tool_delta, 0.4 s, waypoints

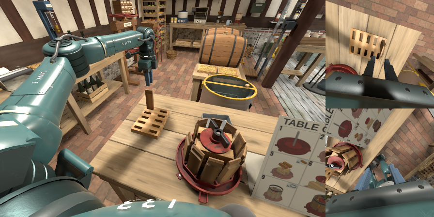R 347 162 31, 1 100 -1, 56 -1 -83, 52. L -69 314 582, 2 100 -1, 28 0 96, 26. Base. Head 29 40. Camera 531, 0 64 76, 100 0 0

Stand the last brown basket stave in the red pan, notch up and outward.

R500500500 L513508519500501507500 B500500500
